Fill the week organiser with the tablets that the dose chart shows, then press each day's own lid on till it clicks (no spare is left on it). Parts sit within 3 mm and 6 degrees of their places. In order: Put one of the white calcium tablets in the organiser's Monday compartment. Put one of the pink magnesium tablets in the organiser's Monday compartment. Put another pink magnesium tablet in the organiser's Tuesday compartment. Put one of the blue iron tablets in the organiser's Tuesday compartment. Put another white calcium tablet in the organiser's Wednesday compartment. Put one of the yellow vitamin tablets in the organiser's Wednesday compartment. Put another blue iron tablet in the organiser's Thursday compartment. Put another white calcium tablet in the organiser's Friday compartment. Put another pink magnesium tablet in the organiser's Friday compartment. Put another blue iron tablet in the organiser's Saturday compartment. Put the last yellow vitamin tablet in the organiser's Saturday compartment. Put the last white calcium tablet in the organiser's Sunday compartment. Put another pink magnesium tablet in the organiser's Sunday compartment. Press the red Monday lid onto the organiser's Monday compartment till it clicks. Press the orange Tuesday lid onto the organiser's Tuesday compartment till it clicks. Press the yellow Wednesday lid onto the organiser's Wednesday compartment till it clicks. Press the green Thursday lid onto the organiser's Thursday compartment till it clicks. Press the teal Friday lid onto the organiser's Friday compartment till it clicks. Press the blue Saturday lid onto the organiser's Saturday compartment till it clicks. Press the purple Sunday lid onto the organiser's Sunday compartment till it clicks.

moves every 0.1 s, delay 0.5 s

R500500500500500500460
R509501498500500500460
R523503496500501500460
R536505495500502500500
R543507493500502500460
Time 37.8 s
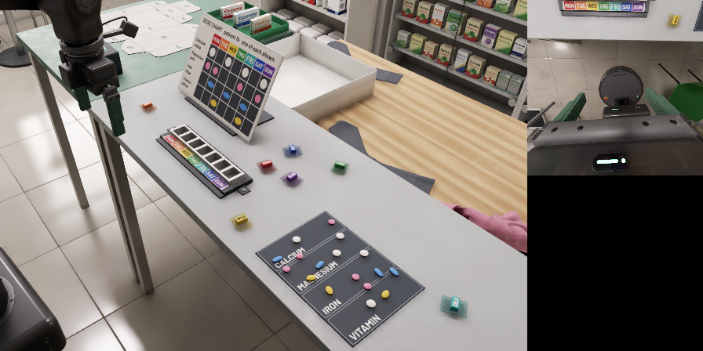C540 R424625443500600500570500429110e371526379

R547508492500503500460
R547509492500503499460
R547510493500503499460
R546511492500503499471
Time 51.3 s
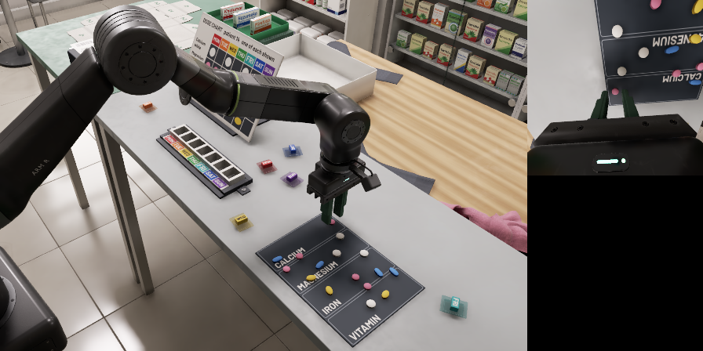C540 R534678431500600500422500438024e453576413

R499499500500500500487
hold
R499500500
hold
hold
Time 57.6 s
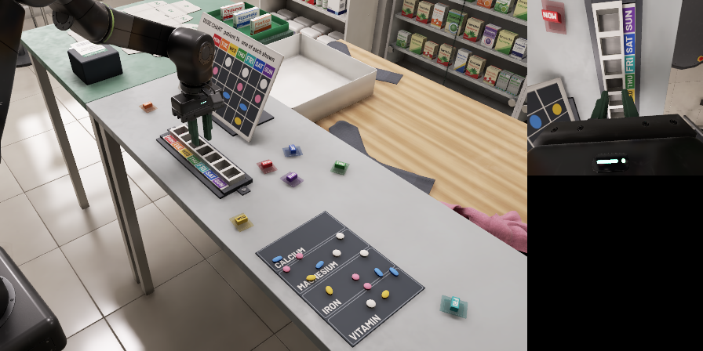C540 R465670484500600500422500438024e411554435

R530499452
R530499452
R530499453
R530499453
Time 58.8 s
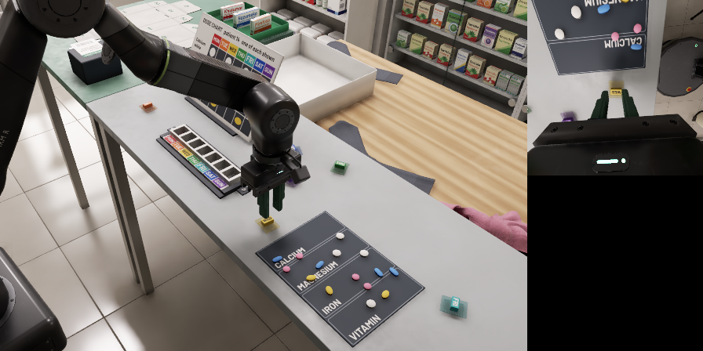C540 R506670423499600500422500438024e435554407

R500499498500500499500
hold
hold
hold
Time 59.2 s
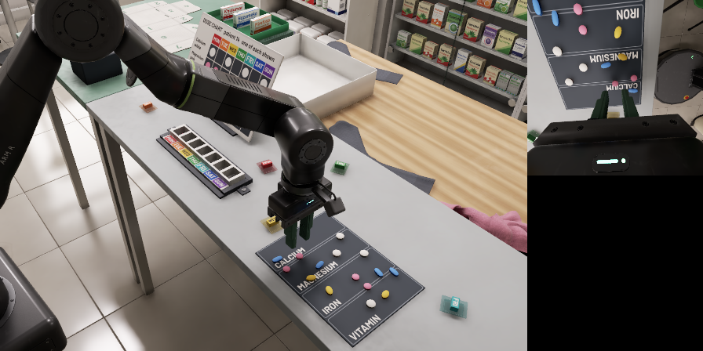C540 R517672407499600500422499438024e443558400

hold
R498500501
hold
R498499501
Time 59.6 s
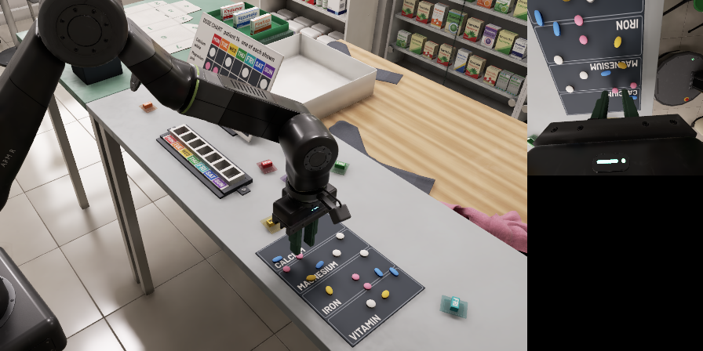C540 R517672406500600500422500437024e443558400

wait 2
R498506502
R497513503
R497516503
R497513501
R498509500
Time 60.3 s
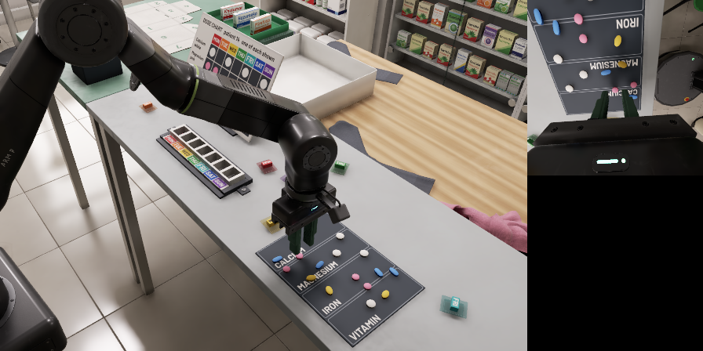C540 R517672407500600500422500437024e443558400

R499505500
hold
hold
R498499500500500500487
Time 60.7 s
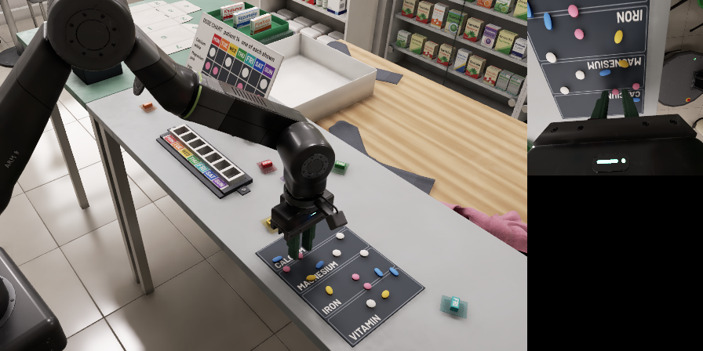C540 R516679408500600500422500438024e445560401

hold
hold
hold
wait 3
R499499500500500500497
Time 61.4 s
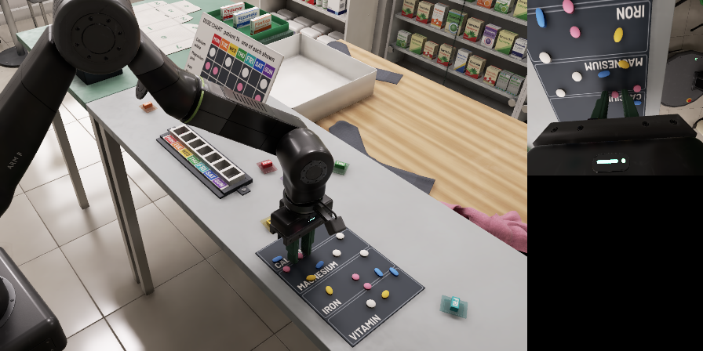C540 R516680408500600500422500438024e446561402

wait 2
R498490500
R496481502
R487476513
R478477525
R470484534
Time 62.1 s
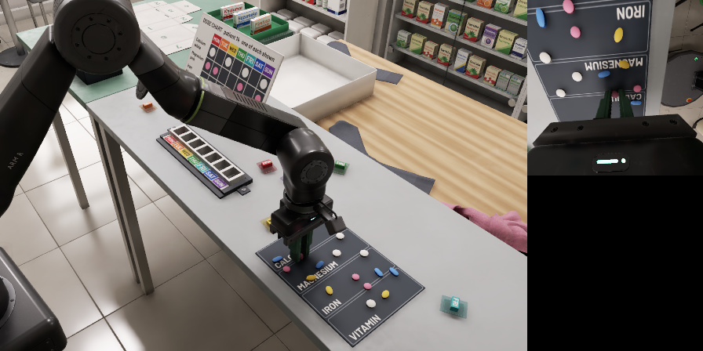C540 R516680408500600500422500438013e446561402

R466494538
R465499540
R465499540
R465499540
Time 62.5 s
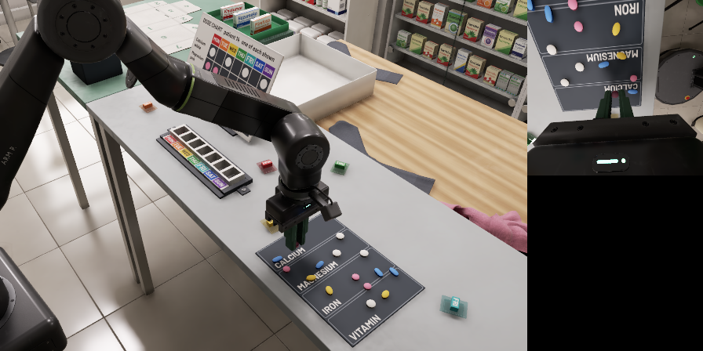C540 R511671413500600500422500438013e439555403

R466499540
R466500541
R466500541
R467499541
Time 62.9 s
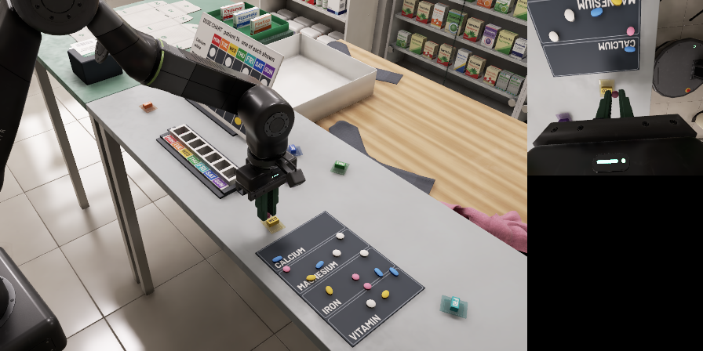C540 R497670430500600500422500438013e429551411

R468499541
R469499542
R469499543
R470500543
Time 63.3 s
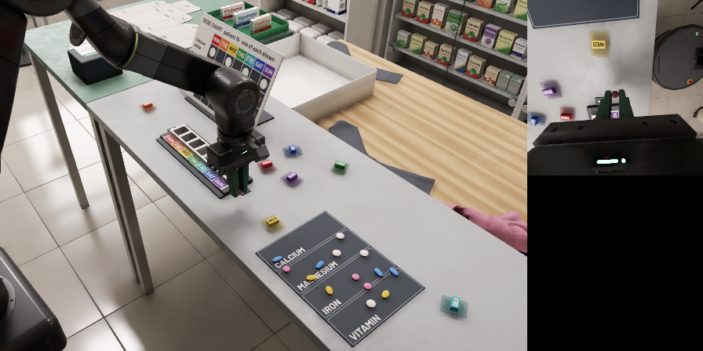C540 R482670448500600500422500438013e421548419

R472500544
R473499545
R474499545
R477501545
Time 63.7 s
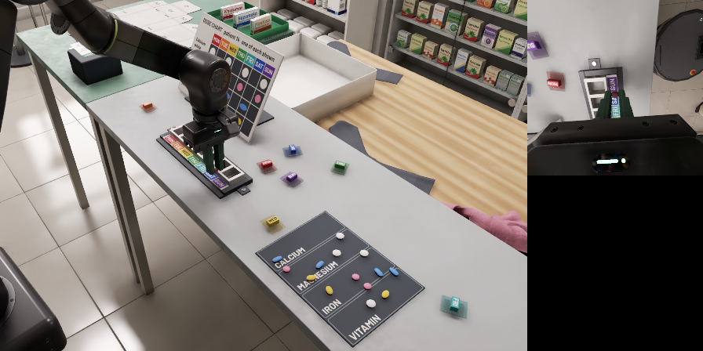C540 R469670466500600500422500438013e413549427

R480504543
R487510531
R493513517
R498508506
